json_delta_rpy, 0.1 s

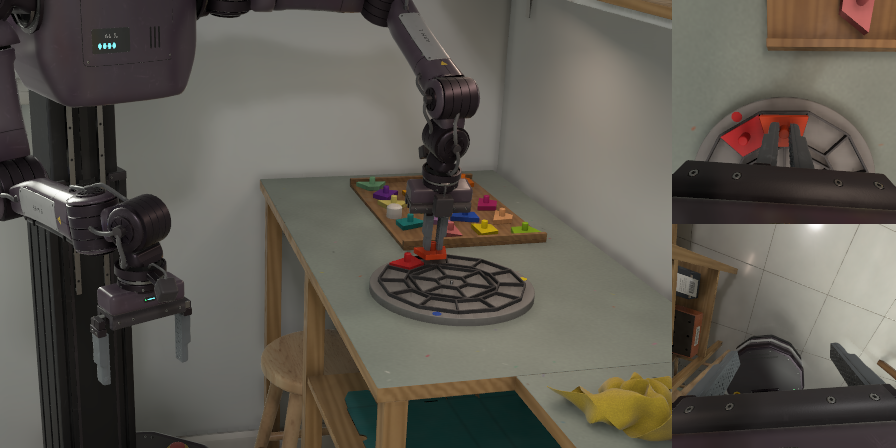R 481 -168 810, 0 0 -100, 0 -100 0, 110. L 392 468 834, -15 8 -98, 49 87 0, 12. Base. Camera 1632 -748 1465, -74 59 -33, 61 79 3

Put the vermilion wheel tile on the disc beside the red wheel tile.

{"left": {"position": {"x": 0.0, "y": 0.0, "z": -2.0}, "grip": 0.00}}
